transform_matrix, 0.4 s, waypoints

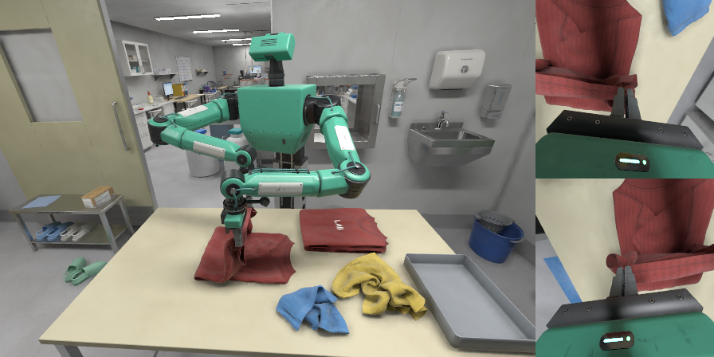R 417 37 167, 0 1 -100, 92 39 0, 3. L 635 124 166, 0 0 -100, 93 38 0, 4. Base. Camera 1149 507 679, -80 -42 -42, -45 89 -4
right matrix: -0.390 0.921 0.000 0.417 0.921 0.390 0.009 0.037 0.008 0.004 -1.000 0.167; gripper: 0.003
left matrix: -0.377 0.926 0.002 0.635 0.926 0.377 0.001 0.124 0.000 0.002 -1.000 0.166; gripper: 0.004
base: 0.000 0.000 0.000

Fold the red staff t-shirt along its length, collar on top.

right matrix: -0.388 0.922 0.001 0.438 0.922 0.388 0.007 -0.014 0.007 0.004 -1.000 0.214; gripper: 0.000
left matrix: -0.377 0.926 0.011 0.656 0.926 0.377 0.003 0.073 -0.001 0.012 -1.000 0.215; gripper: 0.000
